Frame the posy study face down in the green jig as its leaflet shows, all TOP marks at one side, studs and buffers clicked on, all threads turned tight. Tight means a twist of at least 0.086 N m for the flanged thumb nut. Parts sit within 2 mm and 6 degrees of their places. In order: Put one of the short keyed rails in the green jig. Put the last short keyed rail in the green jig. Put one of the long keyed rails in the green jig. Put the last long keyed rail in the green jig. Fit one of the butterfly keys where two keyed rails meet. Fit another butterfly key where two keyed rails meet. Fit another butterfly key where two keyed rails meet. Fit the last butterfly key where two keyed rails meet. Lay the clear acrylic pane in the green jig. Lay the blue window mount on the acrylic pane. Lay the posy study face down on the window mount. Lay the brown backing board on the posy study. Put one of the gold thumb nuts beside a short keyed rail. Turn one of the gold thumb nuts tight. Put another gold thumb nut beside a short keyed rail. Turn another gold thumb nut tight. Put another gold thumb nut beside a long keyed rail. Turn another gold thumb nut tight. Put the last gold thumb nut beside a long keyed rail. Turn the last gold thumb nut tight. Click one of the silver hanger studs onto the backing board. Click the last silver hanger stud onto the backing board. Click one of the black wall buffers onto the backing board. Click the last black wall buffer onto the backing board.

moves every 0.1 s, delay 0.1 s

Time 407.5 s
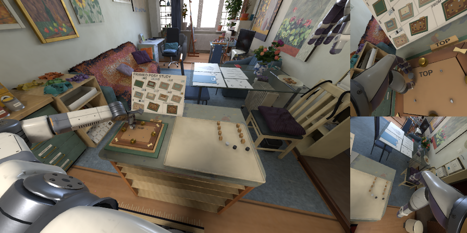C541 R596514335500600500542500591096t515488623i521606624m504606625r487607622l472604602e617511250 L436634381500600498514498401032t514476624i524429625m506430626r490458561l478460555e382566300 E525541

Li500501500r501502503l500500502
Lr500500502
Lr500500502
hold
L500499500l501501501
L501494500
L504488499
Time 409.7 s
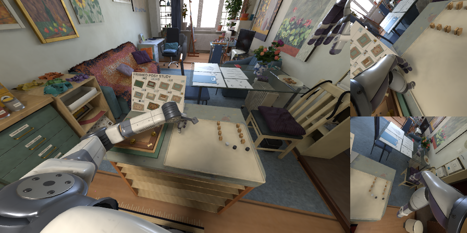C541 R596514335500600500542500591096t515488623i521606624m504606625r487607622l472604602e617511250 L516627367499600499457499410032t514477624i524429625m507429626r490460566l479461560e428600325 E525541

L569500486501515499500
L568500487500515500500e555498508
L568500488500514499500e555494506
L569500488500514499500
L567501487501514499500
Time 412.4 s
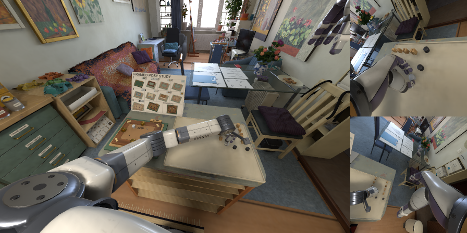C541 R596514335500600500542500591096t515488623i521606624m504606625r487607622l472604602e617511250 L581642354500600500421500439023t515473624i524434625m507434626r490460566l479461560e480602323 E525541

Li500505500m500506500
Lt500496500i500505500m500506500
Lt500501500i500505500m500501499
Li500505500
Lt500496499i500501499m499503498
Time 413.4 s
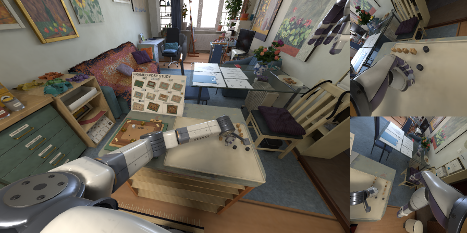C541 R596514335500600500542500591096t515488623i521606624m504606625r487607622l472604602e617511250 L581643354500600500421500439014t516469624i524440626m506441626r490460564l479461557e480602323 E525541

Lr500500497l500500498
Lr500500497l500500498
L500497500
L500491500r500499497l500499498
L499479501e499490507
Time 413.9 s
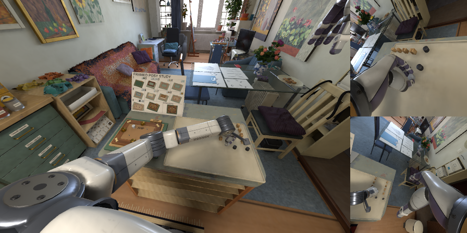C541 R596514335500600500542500591096t515488623i521606624m504606625r487607622l472604602e617511250 L581642354500600500421500439014t515470624i523441625m506441625r490460559l479460554e480602323 E525541

L498468501e499485510
L493463506r500499499l500499499
L484466513500499500500
L470476522500497501500
L457485531500496500500r499499499l500499499
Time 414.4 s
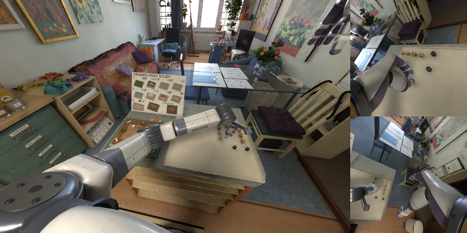C541 R596514335500600500542500591096t515488623i521606624m504606625r487607622l472604602e617511250 L577627358500600500421501438014t516470624i523441625m506441625r490459557l478459552e478597328 E525541

L448494535500496500500
L442497535500495500500
L440498531499495500500e450498506
L439498527499496500500
L437498523500496501500
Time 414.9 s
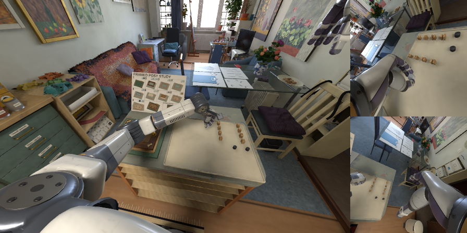C541 R596514335500600500542500591096t515488623i521606624m504606625r487607622l472604602e617511250 L549623374501600500427501432014t515470624i523441625m506441625r490458556l478458551e457596332 E525541

L435498519500495501500
L434499514500495500500
L434498511500496500500
L433498508500496500500
L432498504499496500500e445486482
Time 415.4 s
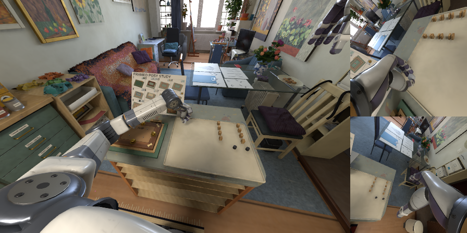C541 R596514335500600500542500591096t515488623i521606624m504606625r487607622l472604602e617511250 L515622382500600501432501427014t516470624i523441625m506441625r490458556l478458551e429594329 E525541

L432499500499496500500e443481478
L432498498500496500500t499490497i500503499m500506497r500499500
L432498495500496501500
L433498492500496501500
L437501491499497500500
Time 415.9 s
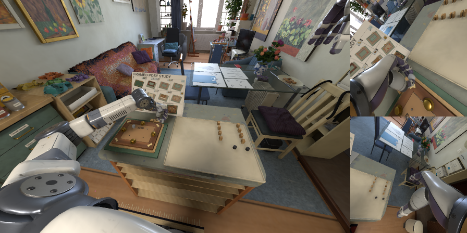C541 R596514335500600500542500591096t515488623i521606624m504606625r487607622l472604602e617511250 L480621381500600501438500422014t515470624i524441625m506441625r490458556l478458551e400584316 E525541

L445504492499497500500
L459509494t500489497m499507497
L475514497i499504499
L488516499500499500500
L496513500t500488497
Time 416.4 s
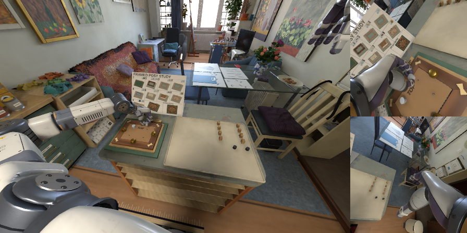C541 R596514335500600500542500591096t515488623i521606624m504606625r487607622l472604602e617511250 L459626378500600500440500420013t515470624i524441625m506441625r490457556l478458551e384569303 E525541

L499508500m500508497
L500504500
hold
Lt500487496i499505498
hold
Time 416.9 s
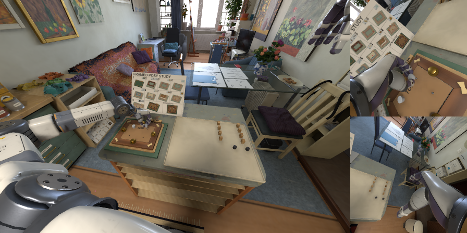C541 R596514335500600500542500591096t515488623i521606624m504606625r487607622l472604602e617511250 L458629378500600500441500419013t515470624i524441625m506442625r490457556l478458551e384569303 E525541

Lm500508496
hold
Lt500486496m500509496
hold
L500501500
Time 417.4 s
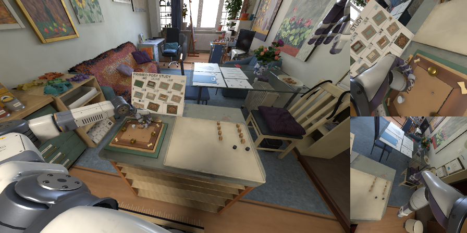C541 R596514335500600500542500591096t515488623i521606624m504606625r487607622l472604602e617511250 L458629378500600500441500419013t515470624i524441625m507442625r490457556l478458551e384569303 E525541

L500505500
L500509500
L501511501
L501511501
L500508500
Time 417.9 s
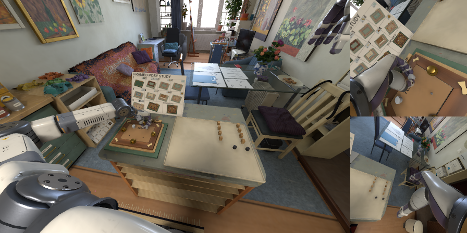C541 R596514335500600500542500591096t515488623i521606624m504606625r487607622l472604602e617511250 L458632378500600500441500419013t515470624i524441625m507442625r490457556l478458551e384571303 E525541

L499505500
hold
hold
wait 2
Lt501478492i498508497m499513493
L500501500t503470488i498512496m498516491
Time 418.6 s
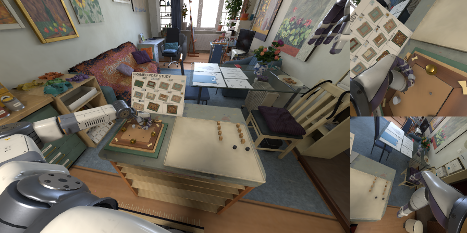C541 R596514335500600500542500591096t515488623i521606624m504606625r487607622l472604602e617511250 L458634378500600500441500419013t515470624i524441625m507442625r490457556l478458551e384572303 E525541

L500502500
L500503500m499516491
L500504501i497514494
L500505501
L501507500
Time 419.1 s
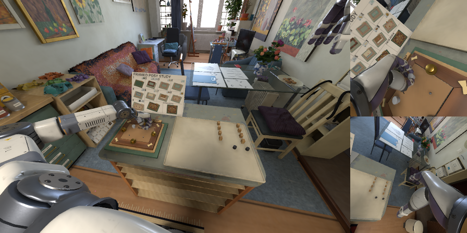C541 R596514335500600500542500591096t515488623i521606624m504606625r487607622l472604602e617511250 L458635379500600500441500419010t516468624i525441625m504444624r490457556l478458551e384572303 E525541

L500508500
L500510500
L500511500
hold
Lt501471488i497513495m501513494
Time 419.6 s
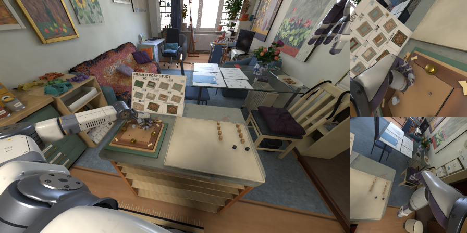C541 R596514335500600500542500591096t515488623i521606624m504606625r487607622l472604602e617511251 L458635379500600501441501419010t516468624i524441625m504445623r490457556l478458551e385572304 E525541

hold
hold
L500505500
L501501500498501500500
L501499501
L501497500499500500500
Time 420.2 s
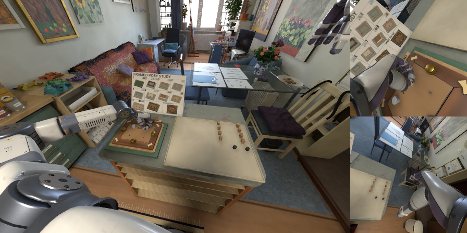C541 R596514335500600500542500591096t515488623i521606624m504606625r487607622l472604602e617511250 L458635379500600500441500420010t516468624i524441625m505444624r490457556l478458551e385572303 E525541

L501497500
L501497500500500500500
hold
hold
L500500500
Lt500471488i496515495
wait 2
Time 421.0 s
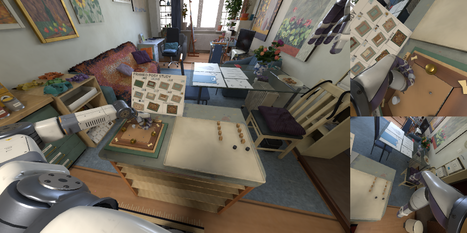C541 R596514335500600500542500591096t515488623i521606624m504606625r487607622l472604602e617511250 L458635379500600499441499419011t515468624i524441625m505444624r490457556l478458551e385572303 E525541

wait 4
Lt499479493i498511496m501510495
L500498500t500494499i499503499m500503499
Lt500501500i500499500m500499500
L501498500t500503500i500497500m499497500
Lt500505500i500494500m500494500
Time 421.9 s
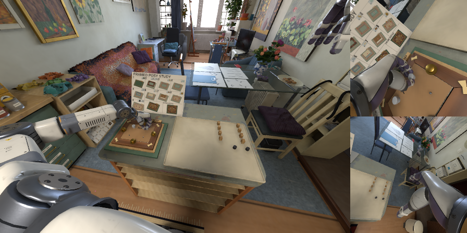C541 R596514335500600500542500591096t515488623i521606624m504606625r487607622l472604602e617511250 L458635378500600499441499419013t515470625i523439626m504443625r490457556l478458551e385572303 E525541

Lt500508499i500490499m501488500r500501504l500500503
L500500500t500505499i500493499l501502505
Lt500502500i500497500m501494500r500502507l501503506
Lm501499500l500501503
Lr500501505l500500502
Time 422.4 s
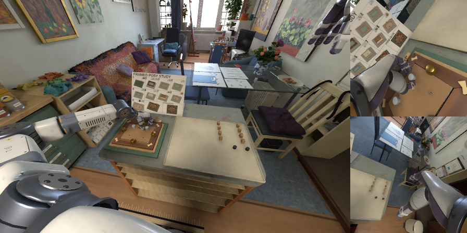C541 R596514335500600500542500591096t515488623i521606624m504606625r487607622l472604602e617511250 L458634379500600499441499419032t515477624i523430625m505430625r490459561l478460556e385572303 E525541

Lt500499500r500500502l500500502
Lr500500502
L500498500
L500492500l501500501
L500484500
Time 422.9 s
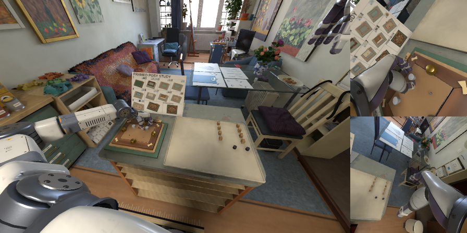C541 R596514335500600500542500591096t515488623i521606624m504606625r487607622l472604602e617511250 L458634379500600499441499419030t515476624i523430626m506431625r490460566l478460559e385572303 E525541

L500481500
L500483500
L500490499
L500496500
hold
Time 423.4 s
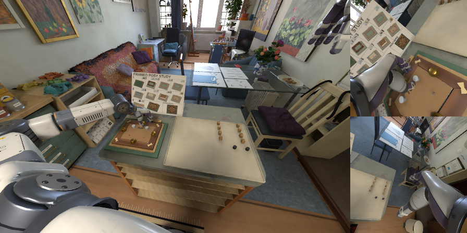C541 R596514335500600500542500591096t515488623i521606624m504606625r487607622l472604602e617511250 L458626378500600499441499419030t515476624i523430626m506431625r490460566l479460559e384569303 E525541

hold
hold
B500500494
B500500480
B500500462
B500500448
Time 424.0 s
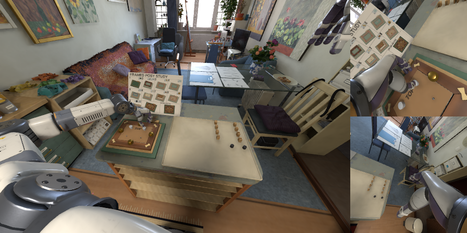C541 R596514335500600500542500591096t515488623i521606624m504606625r487607622l472604602e617511251 L458626379500600499441499419030t515476624i523430626m506431625r490460566l479460559e383569301 E525541

B500500442
B500500443
B500500452
B500500467
B500500486
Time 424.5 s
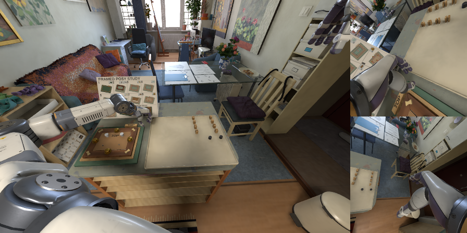C541 R596514335500600500542500591096t515488623i521606624m504606625r487607622l472604602e616511251 L458626379500600499441499419030t515476624i523430626m506431625r490460566l479460559e382569302 E525541

hold
hold
hold
hold
hold
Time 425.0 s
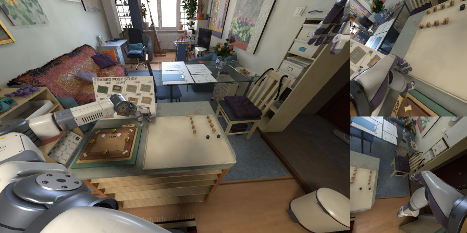C541 R596514335500600500542500591096t515488623i521606624m504606625r487607622l472604602e617511250 L458626379500600499441499419030t515476624i523430626m506431625r490460566l479460559e384569303 E525541

L509500503500498500500m500499500
L519500506500496500500
L536501511500492500500
L551501515500489500500
L562502517500486500500
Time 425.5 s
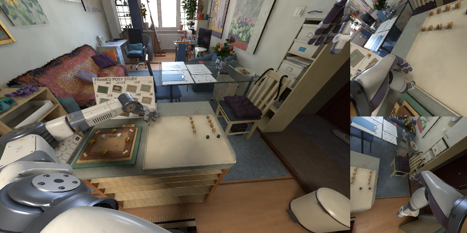C541 R596514335500600500542500591096t515488623i521606624m504606625r487607622l472604602e617511250 L469627382500600499447499415031t515476624i523430626m506430625r490460566l479460559e389577308 E525541

L568501516501485501500
L571501512501484501500
L571501507501483500500
L571501501501482500500
L571501495501481500500e574512519
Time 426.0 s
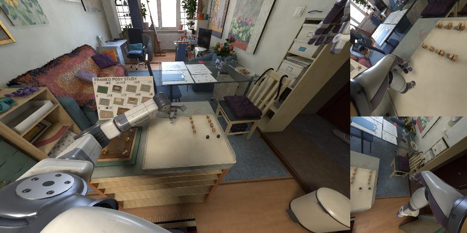C541 R596514335500600500542500591096t515488623i521606624m504606625r487607622l472604602e617511250 L503627388501600499473499404031t515476624i523430626m506430625r490460566l479460559e421596324 E525541

L571501488500481501500e575507513
L568502482500481501500e574504507
L564502474501481501500
L561502468501481500500
L554504466501483500500
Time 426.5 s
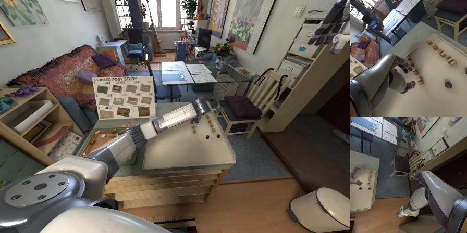C541 R596514335500600500542500591096t515488623i521606624m504606625r487607622l472604602e617511250 L537628379500600500506500400031t515476624i523430626m506430625r490460566l479460559e458600329 E525541

L545508468500485500500
L530513477500490500500
L517516487500494500500
L506516495
L502512499
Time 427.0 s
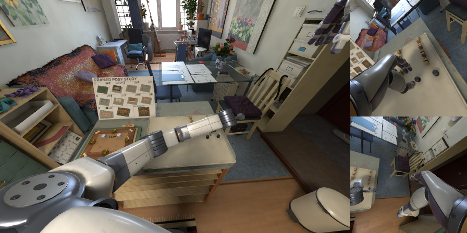C541 R596514335500600500542500591096t515488623i521606624m504606625r487607622l472604602e617511250 L555633367500600500526500403031t515476624i523430626m506430625r490460566l479460559e481602323 E525541

L500507500
hold
hold
hold
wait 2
L499504500
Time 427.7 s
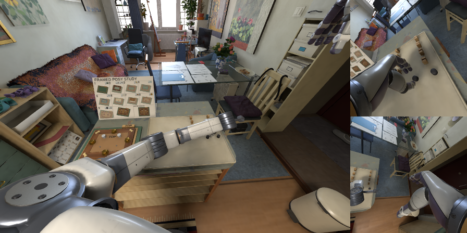C541 R596514335500600500542500591096t515488623i521606624m504606625r487607622l472604602e617511250 L555636367500600500526500403031t515476624i523430626m506430625r490460566l479460559e482603322 E525541

L499508500e498500501
L499514501
L500516501t500496500i500506500m500504500
L499515500
L500509500t500496500i500506499m500504500
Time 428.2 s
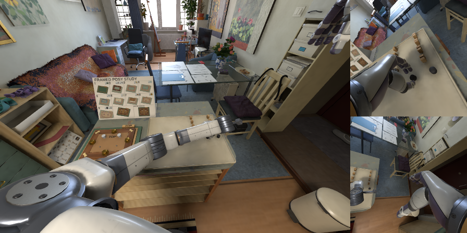C541 R596514335500600500542500591096t515488623i521606624m504606625r487607622l472604602e617511250 L555642367500600500526500403026t515474624i523433626m506432625r490460566l479460559e481604321 E525541

L500504500t500496500i500506499m500504500
Lt500496500i500505500m500504500
Lt500496500m500504500
Lt500496500i500504500m500504500
Lt500501500i500500499m500504500
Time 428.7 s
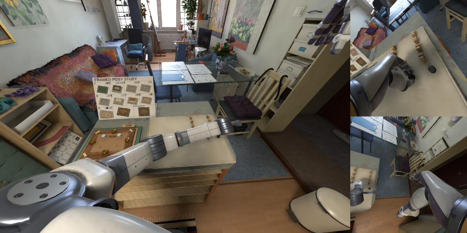C541 R596514335500600500542500591096t515488623i521606624m504606625r487607622l472604602e617511250 L554643367500600500526500403015t515469624i524440626m506438625r490460566l479460559e481605321 E525541

Lm500504501
Li500499500m500504500
Lt500495499i500501500m500500499
Lt500490498i499503499m500501498r500500498l500500499
Lt500491498r500500497l500500497
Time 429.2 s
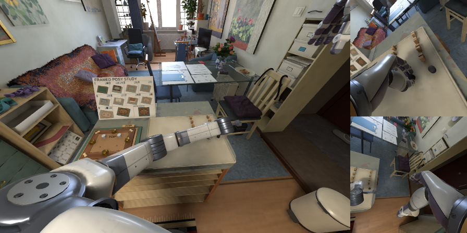C541 R596514335500600500542500591096t515488623i521606624m504606625r487607622l472604602e617511250 L554643367500600500526500403013t515469624i524440625m506441625r490460566l479460559e481605321 E525541

Li499503499m500503498
Lt500493498i500505499m500505498r500500497l501500498
Lt501492498r500500497l501499498
L500497500l501499498
L500491500r500500497l500500498
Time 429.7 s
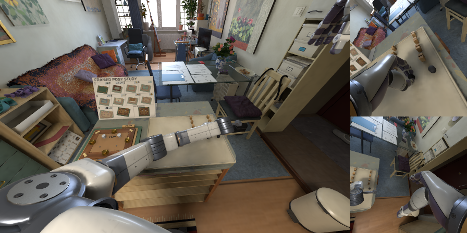C541 R596514335500600500542500591096t515488623i521606624m504606625r487607622l472604602e617511250 L554643367500600500526500403011t515468624i524441625m506441624r490460562l479460555e481605321 E525541

L500481500l500500498
L499469500r500499497l500500498
L494460502500498500500
L486455504500496500500r500499498l500499498
L475457506500493501500t500490497m500504499r500499498e489483515
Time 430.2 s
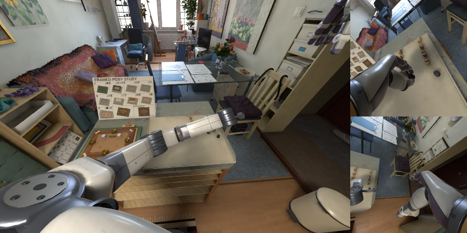C541 R596514335500600500542500591096t515488623i521606624m504606625r487607622l472604602e617511250 L553629368500600500528500404011t516468624i524441625m506441624r490459558l479460552e481602323 E525541

L466460509500490500500e477471525
L458465511500487500500t501488496i498506498m500505498r500499499e460446538
L448468511499485500500t501487496m500506497r499498499e449431539
L439472511499483501500e445431529
L435477508499482500500i499507497e446442517
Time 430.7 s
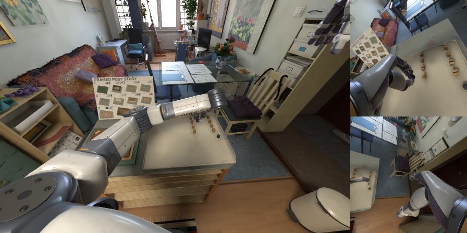C541 R596514335500600500542500591096t515488623i521606624m504606625r487607622l472604602e617511250 L532610372500600501547501412011t515467624i523441625m507441625r490457556l478459551e466582337 E525541

L434483506499483500500m499506498e446456507
L433489503499484500500e446467500
L432494501499485500500e444473494
L430497498499485501500e444471490
L431498496499486501500e445467484
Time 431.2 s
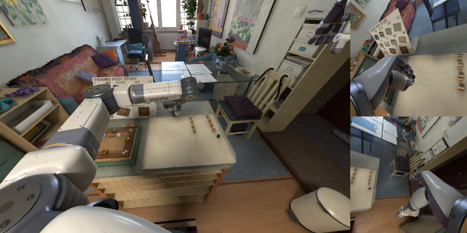C541 R596514335500600500542500591096t515488623i521606624m504606625r487607622l472604602e617511250 L498603374500600501570501428011t515467624i524441625m506441625r489457556l478459551e437560340 E525541

L431498492499487500500e445470479
L432498489499489500500e445481474
L432499487499490500500
L432500486499490500500
L434501484500491501500
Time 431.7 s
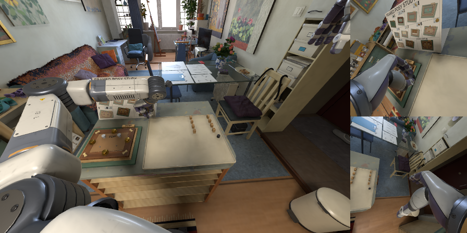C541 R596514335500600500542500591096t515488623i521606624m504606625r487607622l472604602e617511250 L463603369500600500583500444011t515467624i524441625m506441625r489457556l478459551e409549329 E525541

L435503481500492501500
L436506479500493501500
L436510477500494500500
L439516476500495500500
L442520476499496501500
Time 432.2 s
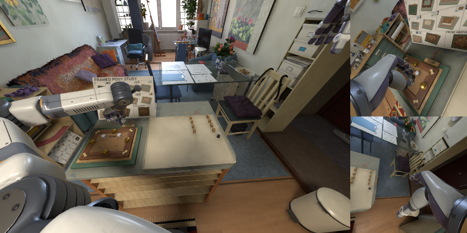C541 R596514335500600500542500591096t515488623i521606624m504606625r487607622l472604602e617511250 L430606359500600500589500455011t515467624i524441625m506441625r489457556l478459551e384554306 E525541

L444525475499496501500
L448528476e480508444
L454529478500498500500t501491497i499505498m500504498
L463529482500498500500
L476528489
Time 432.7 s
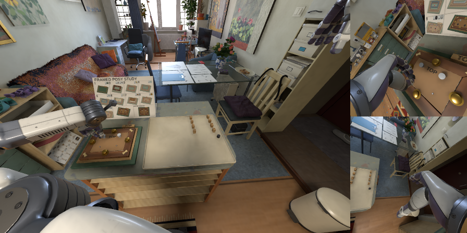C541 R596514335500600500542500591096t515488623i521606624m504606625r487607622l472604602e617511250 L403619347500600500592500460011t515467624i524441625m506441625r489457556l478459551e372558278 E525541

L488524495t501491498i499505499m500503499
L496517498
L499510500
L500504500
hold
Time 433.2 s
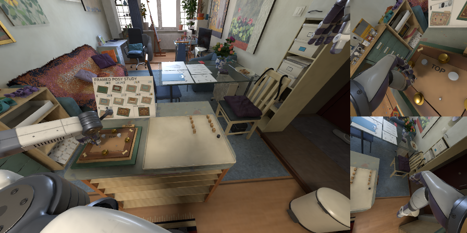C541 R596514335500600500542500591096t515488623i521606624m504606625r487607622l472604602e617511250 L398629345500600499592500461011t515467624i524441625m506441625r489457556l478459551e370557273 E525541

hold
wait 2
L500505500
L500509500
L500512500
L500512500
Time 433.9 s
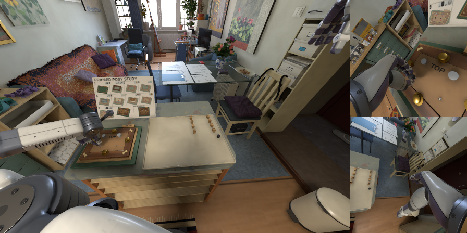C541 R596514335500600500542500591096t515488623i521606624m504606625r487607622l472604602e617511250 L398630345500600500592500461011t515467624i524441625m506441625r489457556l478459551e371557274 E525541

L500509500
L500505500
hold
hold
hold
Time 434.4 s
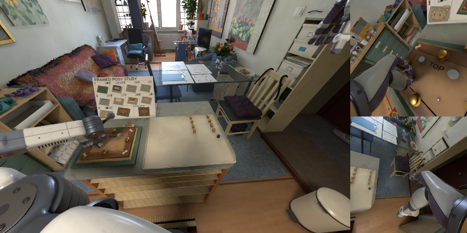C541 R596514335500600500542500591096t515488623i521606624m504606625r487607622l472604602e617511250 L398634345500600499592500461011t515467624i524441625m506441625r489457556l478459551e371557275 E525541

L500501500t501486495i498508497m500506497
Lt502480493i498511496m500508496
L500502500
L500503500t502480493i498512496m500509497
L500504500
